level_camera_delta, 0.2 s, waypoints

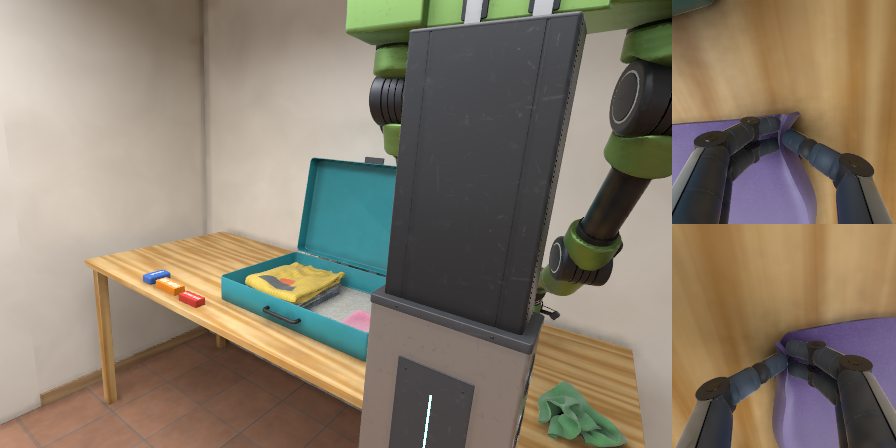R 666 622 1146, -2 100 -3, -59 -4 -80, 0, tips 0 -6 138, 12 10 142, -12 10 142. L 487 622 1282, -2 100 -2, 79 3 61, 1, tips 0 7 139, 12 -11 142, -12 -10 142. Base. Camera 636, 1 23 97, 100 -6 0

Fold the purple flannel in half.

R496502494500500500500t500512495i500489497m500489497 L495502495500500500499t500487494i500514496m500513496
